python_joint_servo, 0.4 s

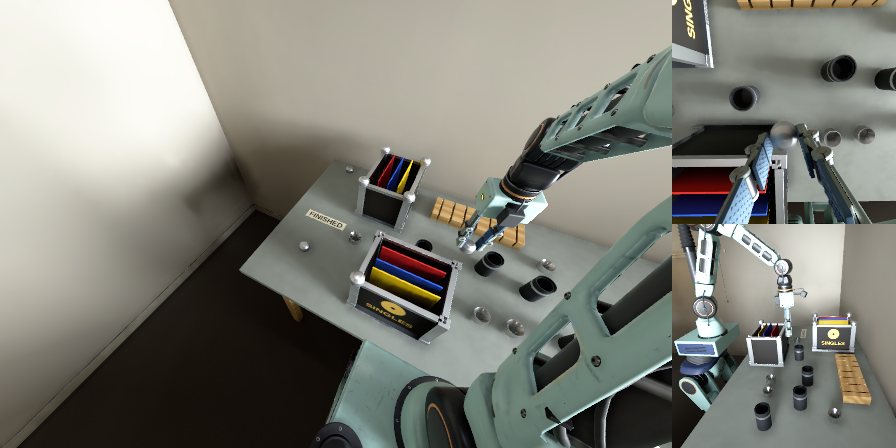R joints -26 12 -28 118 7 50 -20, 432 12 219, 2 0 -100, 25 -97 0, 35. Torso joints 389. Base. Head 28 52. Camera -14 170 698, 54 29 -79, 47 -88 0
arm.servo_j([-0.462, 0.213, -0.481, 2.056, 0.131, 0.880, -0.342])
arm.gripper.move(0.035)
torso.move(0.389)
base.move(0.000, 0.000, 0.000)
head.move(0.489, 0.908)

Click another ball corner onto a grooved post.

arm.servo_j([-0.518, 0.125, -0.494, 2.128, 0.082, 0.896, -0.139])
arm.gripper.move(0.000)
